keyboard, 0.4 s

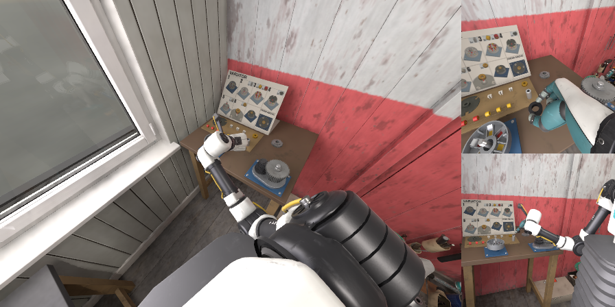R 26 523 544, -15 77 62, 97 -2 25, 17, tips 16 25 124, 14 69 125, 6 45 62, -10 44 55, -22 42 51. Base. Head -36 48. Camera 1490, 1 75 66, 100 -1 0

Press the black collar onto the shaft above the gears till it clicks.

> d1 r1 s1 x15 B -93 -26 0.0
